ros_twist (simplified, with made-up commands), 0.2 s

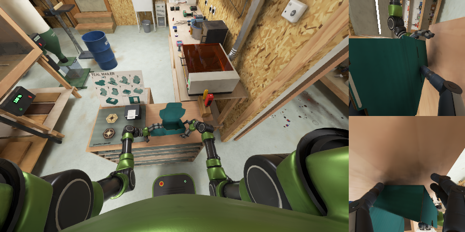R 491 -110 906, 8 63 -77, -97 22 7, 98, tips 0 -58 146, 12 57 147, -12 57 147. L 491 58 967, 13 -98 13, 0 -13 -99, 54, tips 0 36 146, 12 -35 147, -12 -35 147. Base. Camera 102 -6 1761, 52 -5 -85, -9 -100 0

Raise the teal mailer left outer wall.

right_twist: {linear: {x: -0.015, y: -0.071, z: 0.147}, angular: {x: -0.08, y: 0.14, z: 0.18}}
right_gripper: {position: 0.076}
right_thumb: {thumb_x: 0.000, thumb_y: 0.040, thumb_z: 0.000}
right_index: {index_x: 0.000, index_y: -0.040, index_z: 0.000}
right_middle: {middle_x: 0.000, middle_y: -0.040, middle_z: 0.000}
left_twist: {linear: {x: 0.000, y: 0.000, z: 0.000}, angular: {x: 0.00, y: 0.00, z: 0.00}}
left_gripper: {position: 0.054}
left_thumb: {thumb_x: 0.000, thumb_y: 0.000, thumb_z: 0.000}
left_index: {index_x: 0.000, index_y: 0.000, index_z: 0.000}
left_middle: {middle_x: 0.000, middle_y: 0.000, middle_z: 0.000}
cmd_vel: {linear: {x: 0.000, y: 0.000}, angular: {z: 0.00}}
